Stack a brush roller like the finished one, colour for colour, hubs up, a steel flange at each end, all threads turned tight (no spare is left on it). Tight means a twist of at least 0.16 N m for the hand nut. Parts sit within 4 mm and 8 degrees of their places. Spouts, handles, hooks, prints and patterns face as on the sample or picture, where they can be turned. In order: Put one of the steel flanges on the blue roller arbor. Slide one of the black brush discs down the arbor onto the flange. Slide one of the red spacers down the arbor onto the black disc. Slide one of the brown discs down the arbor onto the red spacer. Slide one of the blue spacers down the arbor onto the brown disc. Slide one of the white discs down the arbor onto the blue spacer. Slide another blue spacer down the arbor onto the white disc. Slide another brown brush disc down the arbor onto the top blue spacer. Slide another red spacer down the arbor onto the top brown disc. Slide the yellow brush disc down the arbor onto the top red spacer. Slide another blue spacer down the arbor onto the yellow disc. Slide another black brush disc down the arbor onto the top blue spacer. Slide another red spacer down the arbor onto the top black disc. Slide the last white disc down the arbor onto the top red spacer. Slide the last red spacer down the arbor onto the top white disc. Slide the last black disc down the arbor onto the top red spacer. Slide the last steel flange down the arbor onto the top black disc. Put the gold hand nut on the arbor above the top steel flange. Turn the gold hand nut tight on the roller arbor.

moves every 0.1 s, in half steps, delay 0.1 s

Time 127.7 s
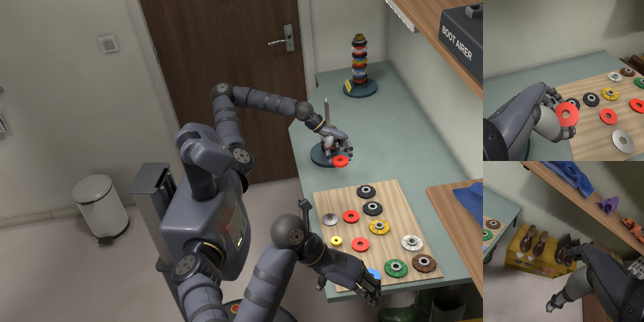C539 R523718393500600500598500479096t515488623i521606624m504606625r487607622l472604602e456720351 L545772571503588452401497490034t515488624i515421625m506455563r490458556l478459551e446717616

L495422576500488500500
L495422576500488500500
L495422576500490500500
L495422576500490500500
L495424578500490502500
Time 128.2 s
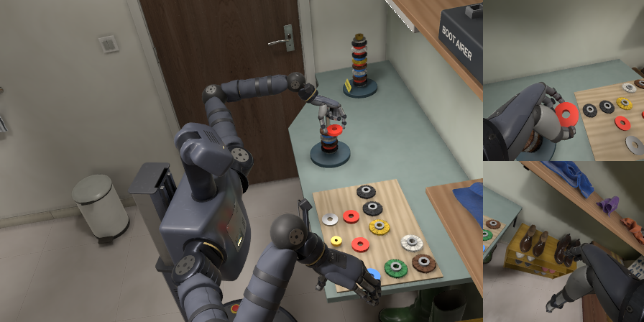C539 R523718393500600500598500479096t515488623i521606624m504606625r487607622l472604602e456720351 L544751592508588452402498480034t515488624i515421625m506455563r490458556l478458551e437716615

L494432582500488502500
L496444588500488500500
L495458596500488500500
L495474598500490500500
L494490582500492500500
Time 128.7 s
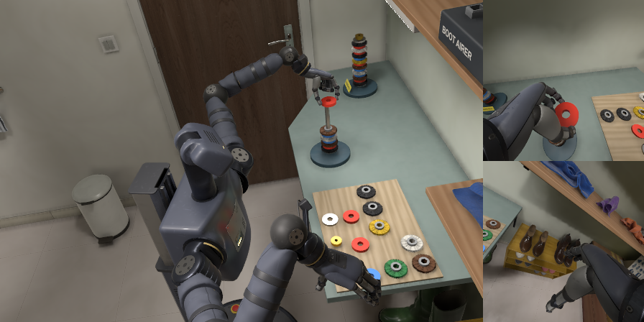C539 R523718393500600500598500479096t515488623i521606624m504606625r487607622l472604602e456720351 L543736615512587453405497469034t515488624i515421625m506455563r490458556l478458551e438716615

L496500560500494500500
L497502530502496500500
L499500508
hold
hold
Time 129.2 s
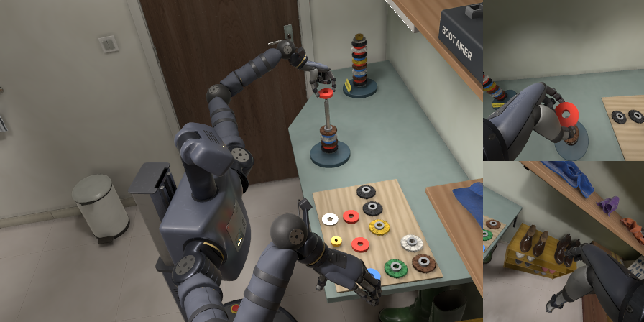C539 R523718393500600500598500479096t515488623i521606624m504606625r487607622l472604602e456720351 L542735626514588454406497466034t515488624i515421625m506455563r490458556l478458551e441717616

L500516500
L500532500
L500534500
L500530500
L500528498
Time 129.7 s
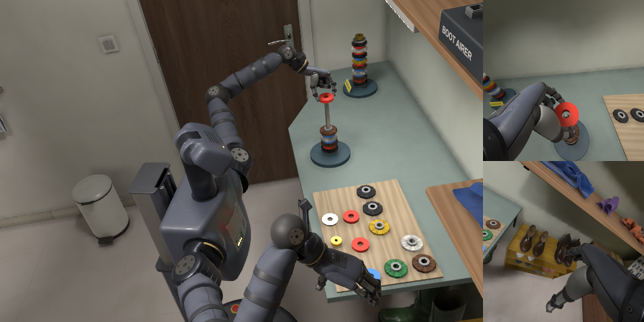C539 R523718393500600500598500479096t515488623i521606624m504606625r487607622l472604602e456720351 L542741626514588454406497466034t515488624i515421625m506455563r490458556l478458551e440719616

L500530500
L500546500
L500566500
L500584500
L500594500
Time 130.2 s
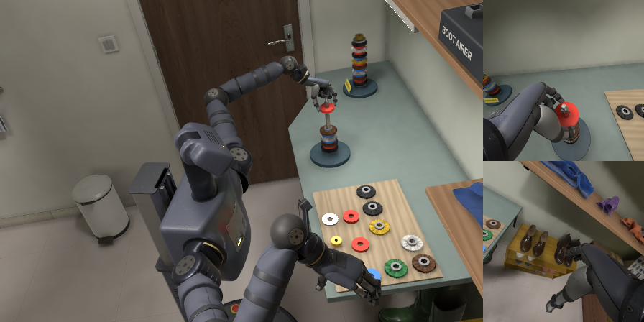C539 R523718393500600500598500479096t515488623i521606624m504606625r487607622l472604602e456720351 L542754626514588454406497466034t515488624i515421625m506455563r490458556l478458551e438721616

L500586500t500487499r500499500
L500572500
L498550500
L498530498
L500512500
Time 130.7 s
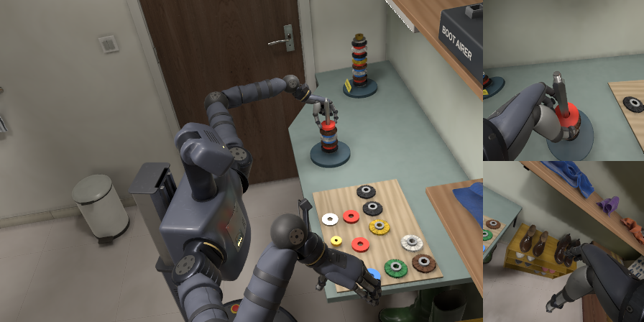C539 R523718393500600500598500479096t515488623i521606624m504606625r487607622l472604602e456720351 L542773626514588454406497466035t515488624i515421625m506455563r490457556l478458550e437726617

L500504500
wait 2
Lt500493500i501507500
L498496500t500499500i500501500
Lt500501500i500498500
Lt500503500i500497500
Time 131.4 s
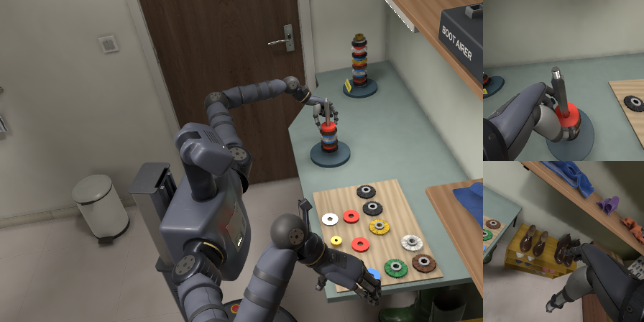C539 R523718393500600500598500479096t515488623i521606624m504606625r487607622l472604602e456720351 L542774626514588454406497466036t515489625i515420626m506455563r490457556l478458550e437726617

Lt500504500i500497500
Lt500506500i500494500m500501503r500501502l500501501
Lt500501500i500498500m500500506r500502504l501502505
L500484500t500507500i500491500m500500506r500501503l500501504
L500460500t500508500i500490500m500500506r500501506l501502504
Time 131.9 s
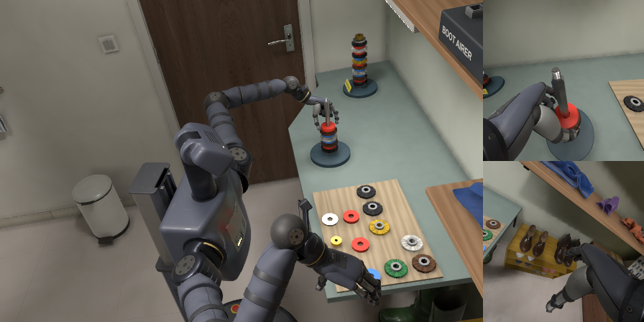C539 R523718393500600500598500479096t515488623i521606624m504606625r487607622l472604602e456720351 L542774626514588454406497466043t514494625i515414625m506456566r490458558l478460552e437726617

L500434502m500501505l500501504e498480496
L500410502t501504500m500501504r500501505l501501504
L498396500m500500503r500500502
L498394500r500500502
L503396494498504500500l500500501
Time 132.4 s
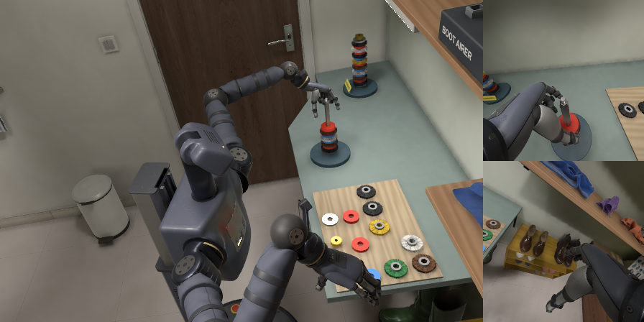C539 R523718393500600500598500479096t515488623i521606624m504606625r487607622l472604602e456720351 L542755626514588454406497466056t515502625i515404625m506457573r490460565l479461559e437721616

L506400482498510500500
L512430457500514500500
L521474424500518500500
L525510404500520500500e512498501
L525530402500518500500
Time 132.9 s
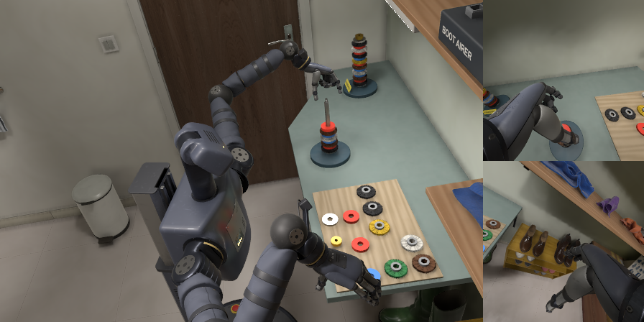C539 R523718393500600500598500479096t515488623i521606624m504606625r487607622l472604602e456720351 L544735617510588453403497475057t515502625i515404625m506456574r490460566l479461559e443719616

L525542406498516500500
L525552410498516500500
L522558414498516500500
L522560414500516500500
L522560414500516498500
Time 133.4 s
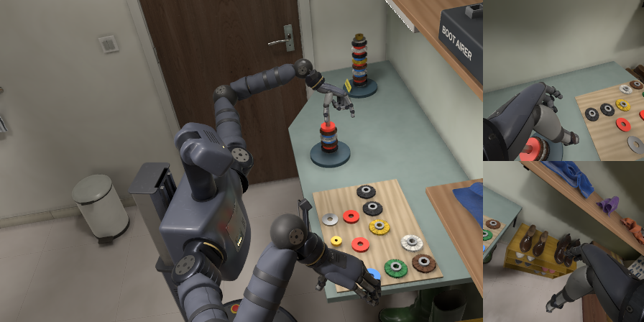C539 R523718393500600500598500479096t515488623i521606624m504606625r487607622l472604602e456720351 L550745594503588452401497489057t515502625i515404625m506456574r490460566l479461559e447720617

L522560414500516498500
L522560416500516500500
L522560416500516500500
L522558416500516500500
L522558416498516500500
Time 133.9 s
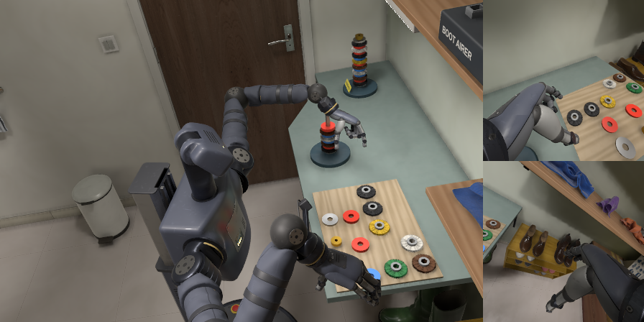C539 R523718393500600500598500479096t515488623i521606624m504606625r487607622l472604602e456720351 L556763569495588452400497506057t515502625i515404625m506456574r490460566l479461559e458726618

L522560416498516500500
L522560416500516500500
L522560416500516500500
L522558414500516498500
L522560414500516498500
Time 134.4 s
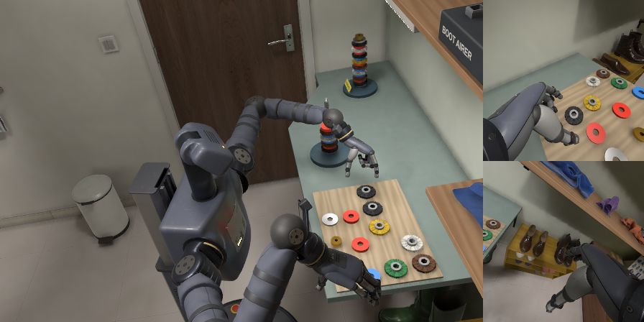C539 R523718393500600500598500479096t515488623i521606624m504606625r487607622l472604602e456720351 L562779546487587453402497521057t515502625i515404625m506456574r490460566l479461559e476739617

L522560416500516500500
L522560416500516500500
L522558416500516500500
L519550427500514500500
L513536447500510498500
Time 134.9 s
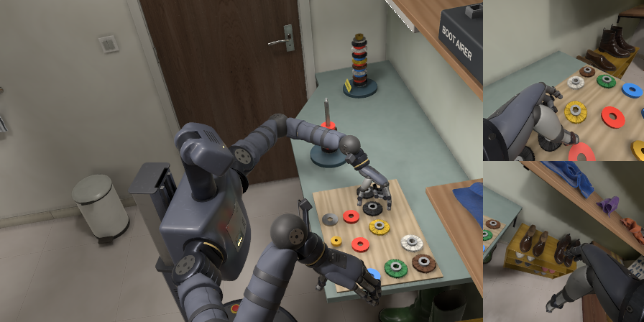C539 R523718393500600500598500479096t515488623i521606624m504606625r487607622l472604602e456720351 L568795523480587455407497536057t515502625i515404625m506456574r490460566l479461559e495757607

L507520469500506498500
L503508488
hold
hold
L498502500
